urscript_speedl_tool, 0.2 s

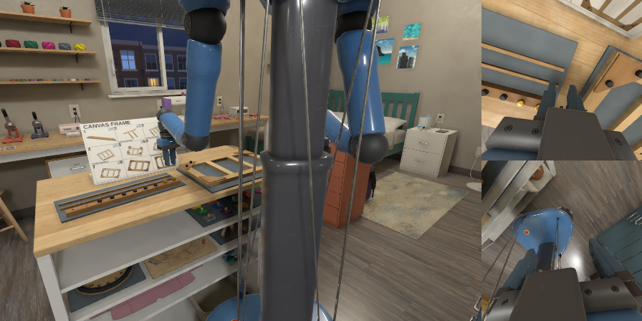R 302 357 998, 0 100 0, 99 0 11, 94. L -342 388 1153, 0 100 1, 66 0 75, 23. Base. Camera 472, 0 31 95, 100 1 0

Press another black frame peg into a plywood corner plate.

speedl(in_tool([0.000, 0.000, 0.000, 0.00, 0.00, 0.00]), a=5) # right
rq_move(1) # right
speedl(in_tool([-0.035, -0.281, -0.006, 0.00, 0.00, 0.00]), a=5) # left
rq_move(192) # left
set_base([0.000, 0.000, 0.00])
